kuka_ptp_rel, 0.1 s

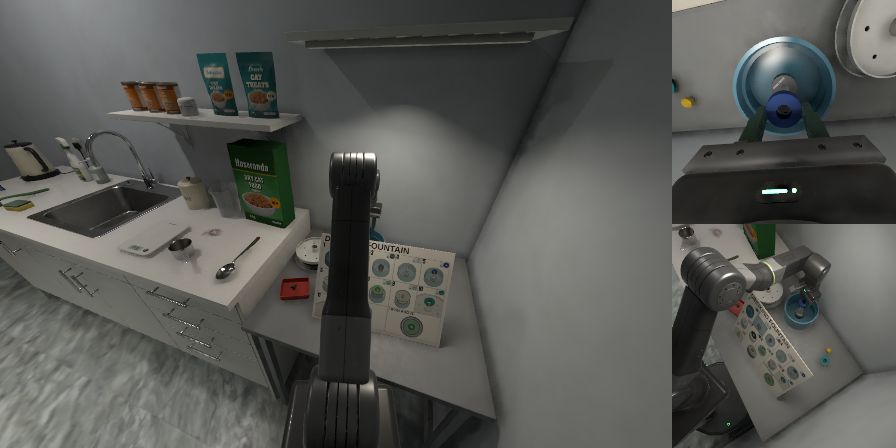R joints 2 54 52 0 74 14, 713 -87 159, 0 0 -100, 27 96 0, 49. Torso joints 460. Base. Camera -79 4 720, 82 4 -57, 5 -100 0

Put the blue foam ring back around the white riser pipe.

PTP_REL {A1 -0.03, A2 0.10, A3 0.08, A4 0.01, A5 -0.19, A6 0.04}
GRIP(48.5)
